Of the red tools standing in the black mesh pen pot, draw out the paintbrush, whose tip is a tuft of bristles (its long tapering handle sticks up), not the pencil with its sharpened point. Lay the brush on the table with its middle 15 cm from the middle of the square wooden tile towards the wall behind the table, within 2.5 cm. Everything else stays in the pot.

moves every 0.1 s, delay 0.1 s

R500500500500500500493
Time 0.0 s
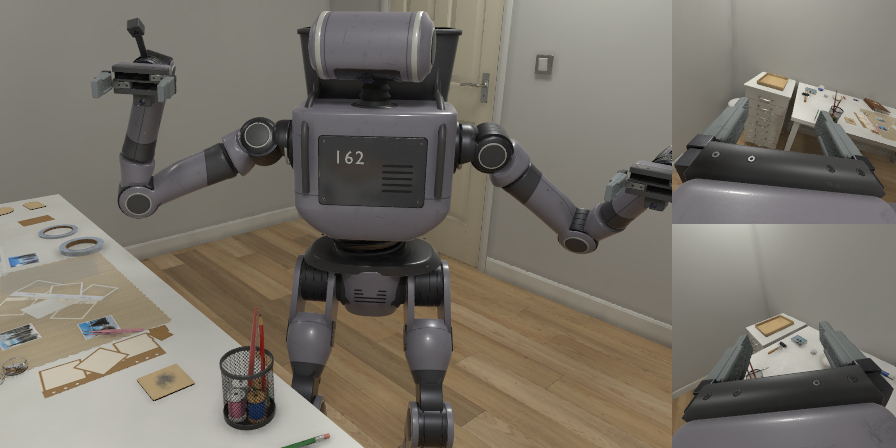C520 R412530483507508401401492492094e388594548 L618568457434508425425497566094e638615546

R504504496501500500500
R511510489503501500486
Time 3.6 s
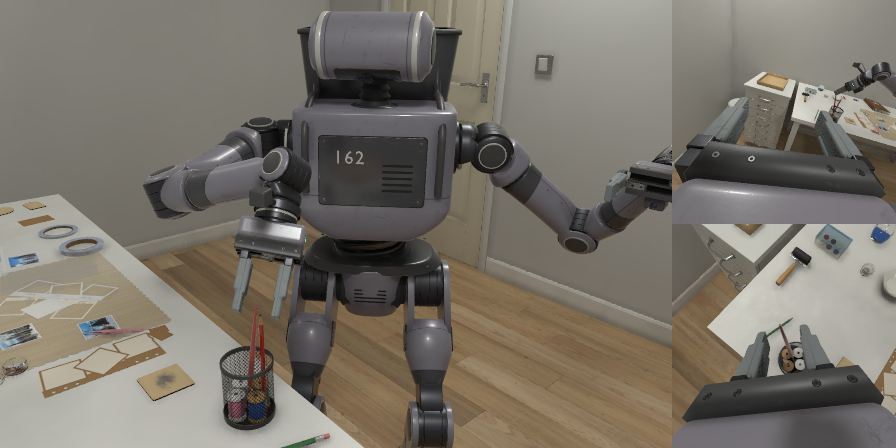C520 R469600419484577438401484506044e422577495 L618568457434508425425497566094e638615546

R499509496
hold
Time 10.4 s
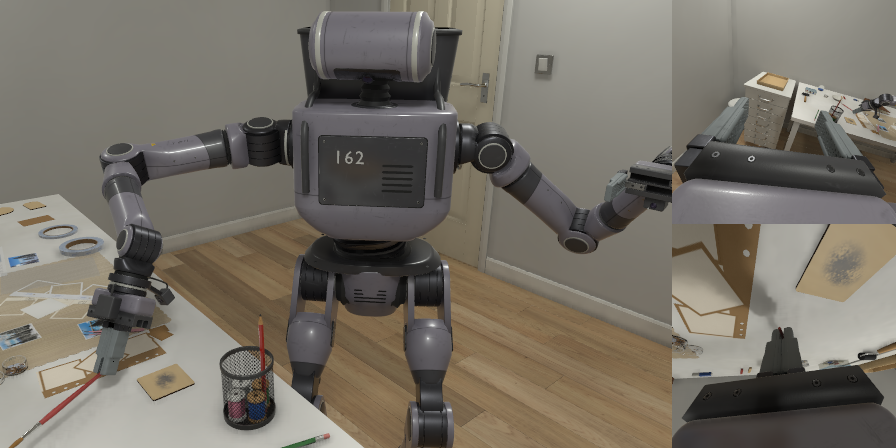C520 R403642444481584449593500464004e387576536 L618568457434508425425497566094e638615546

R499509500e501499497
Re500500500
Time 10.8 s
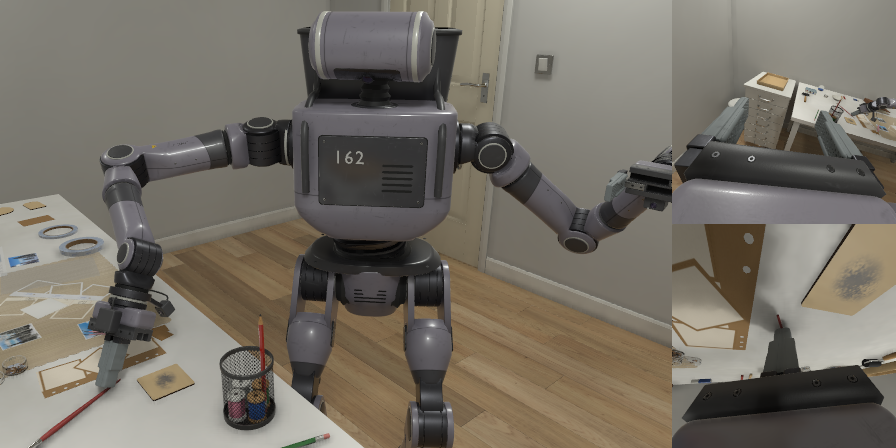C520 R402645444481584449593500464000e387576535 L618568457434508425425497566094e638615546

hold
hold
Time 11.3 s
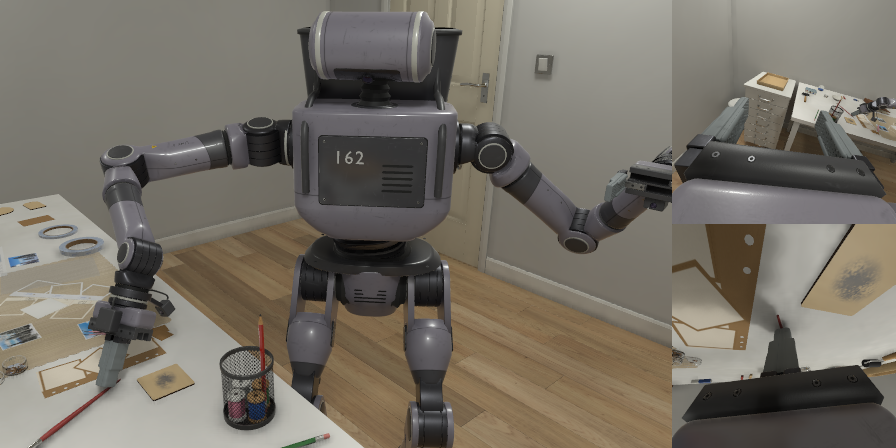C520 R402643444481584449593500464000e386575536 L618568457434508425425497566094e638615546

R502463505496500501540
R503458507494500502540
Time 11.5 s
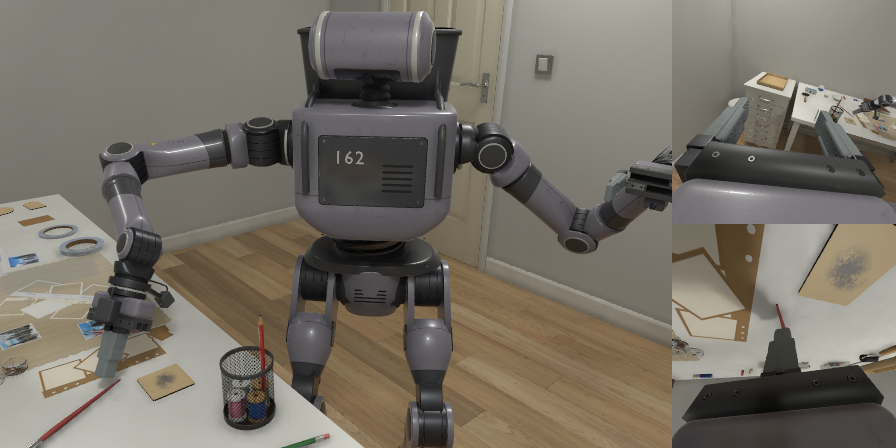C520 R403637445480583448593500464000e385573539 L618568457434508425425497566094e638615546

R503457509493500503540
R503461510494500503540
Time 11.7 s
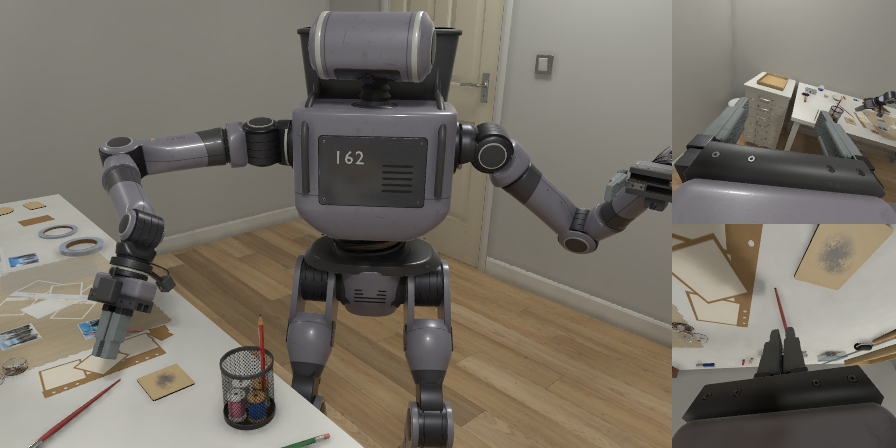C520 R403628446479580444593500464038e384571543 L618568457434508425425497566094e638615546

R503466509494500502540
R503475508496500502530
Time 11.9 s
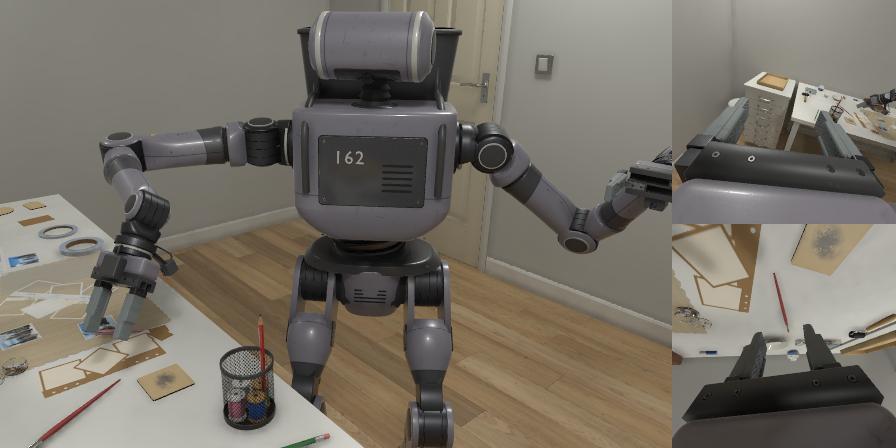C520 R404620448477577440593500464077e383569546 L618568457434508425425497566094e638615546

R502483506497500501500
R501491503
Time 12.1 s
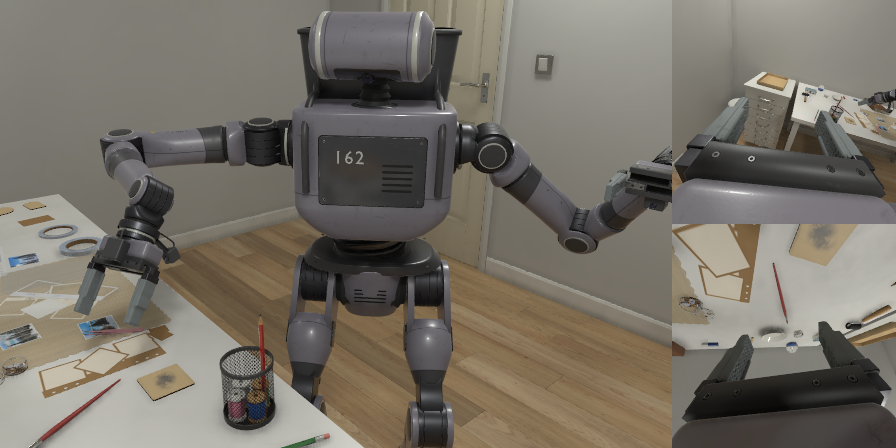C520 R405615450476575438593500464094e383569548 L618568457434508425425497566094e638615546

R501497500500500500500
hold
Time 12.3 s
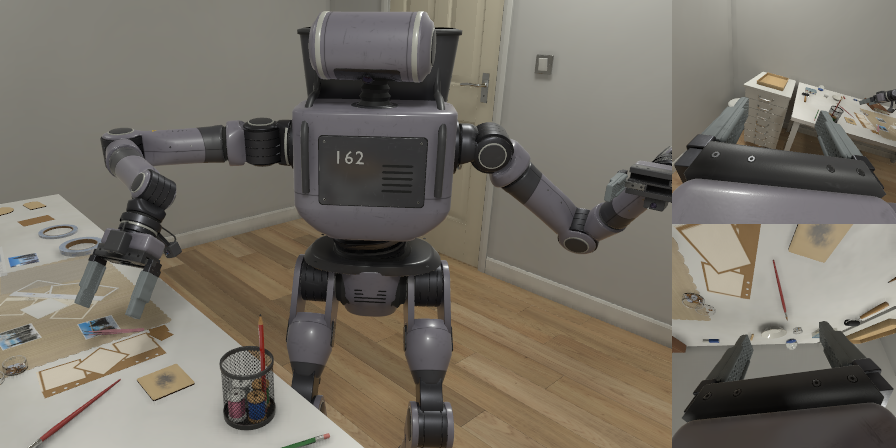C520 R405613451476574437593500464094e383569548 L618568457434508425425497566094e638615546

hold
hold
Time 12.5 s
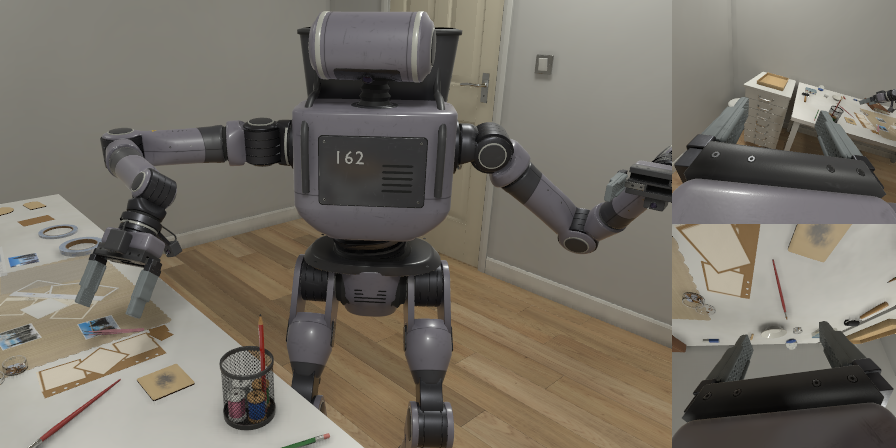C520 R405613450476575438593500464094e383569548 L618568457434508425425497566094e638615546

R500500500
hold
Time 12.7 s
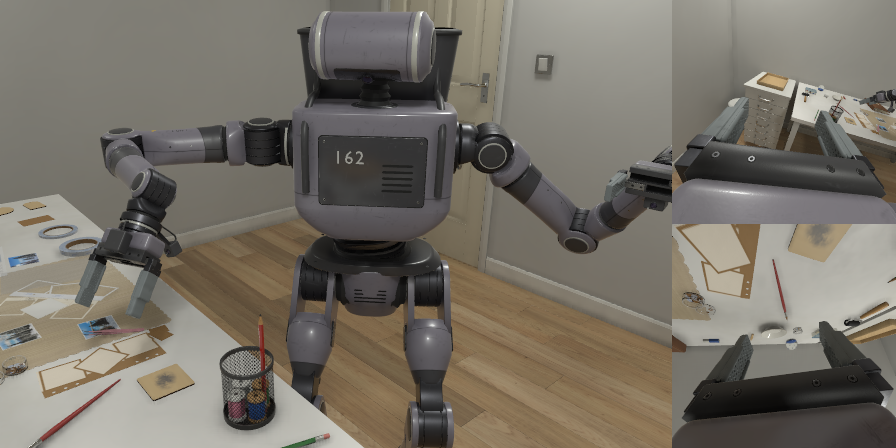C520 R405613450476575438593500464094e383569548 L618568457434508425425497566094e638615546

hold
hold
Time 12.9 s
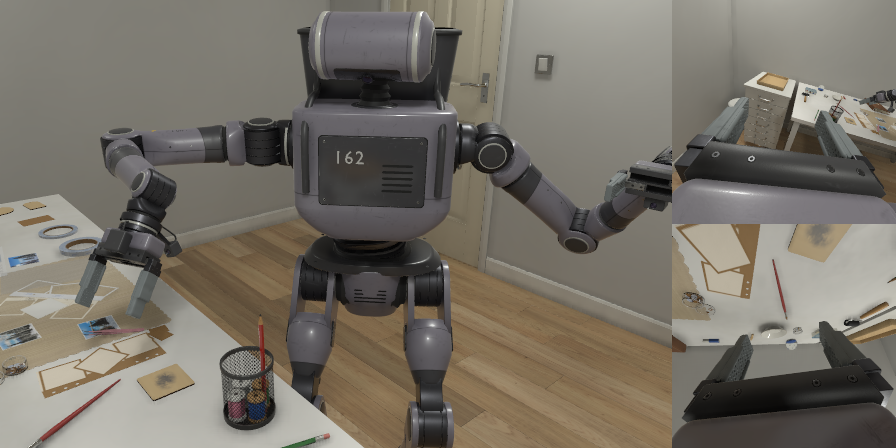C520 R405613450476575438593500464094e383569548 L618568457434508425425497566094e638615546

hold
hold
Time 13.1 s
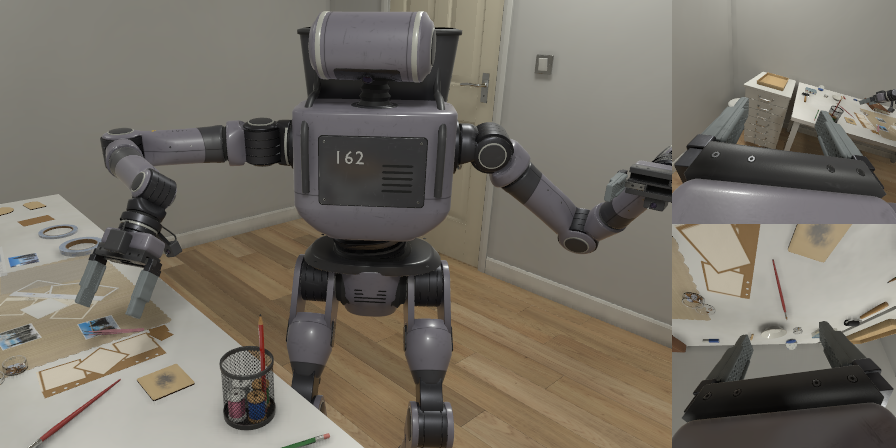C520 R405613450476575438593500464094e383569548 L618568457434508425425497566094e638615546

hold
hold
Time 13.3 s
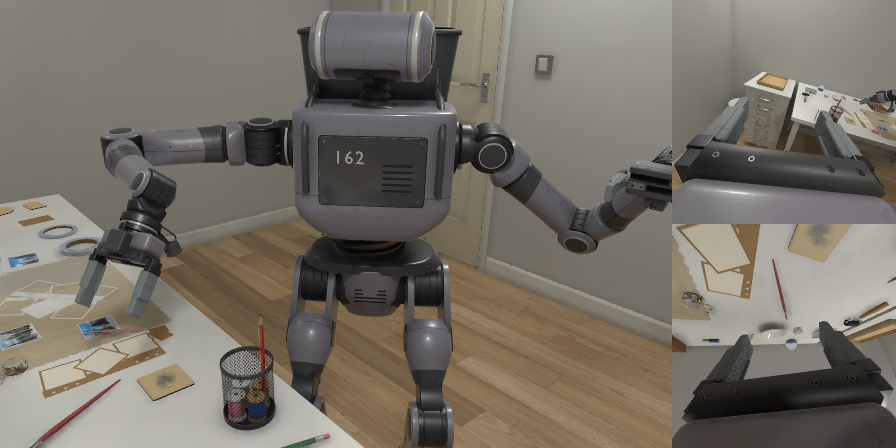C520 R405613450476575438593500464094e383569548 L618568457434508425425497566094e638615546

done
